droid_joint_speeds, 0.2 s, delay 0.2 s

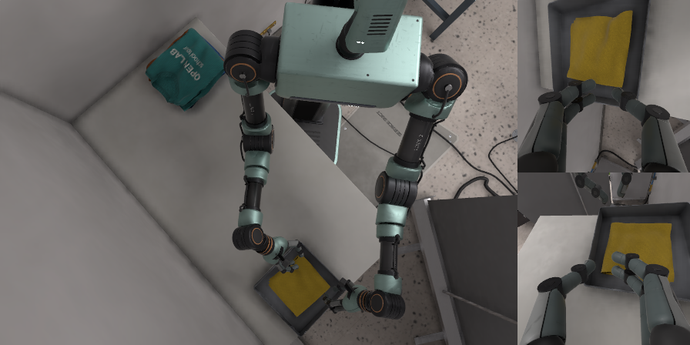R joints 21 -9 89 35 -89 40, 576 -29 104, 27 69 -67, 87 -47 -14, 23, tips 0 -21 145, 12 19 147, -12 19 147. L joints 49 -3 53 23 -93 -36, 672 100 107, 13 -42 -90, -72 58 -37, 23, tips 0 20 145, 12 -19 146, -12 -19 146. Torso joints 712. Base. Camera 434 -174 1322, -10 -1 -99, -12 99 0

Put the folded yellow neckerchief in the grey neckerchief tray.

[0.00, 0.00, 0.01, -0.01, -0.02, 0.02, 0.82, 0.000, 0.000, 0.000, 0.000, 0.000, 0.000, 0.000, 0.000, 0.000, 0.00, 0.00, 0.02, 0.00, -0.01, 0.00, 0.82, 0.000, 0.000, 0.000, 0.000, 0.000, 0.000, 0.000, 0.000, 0.000, 0.000, 0.000, 0.000, 0.00]
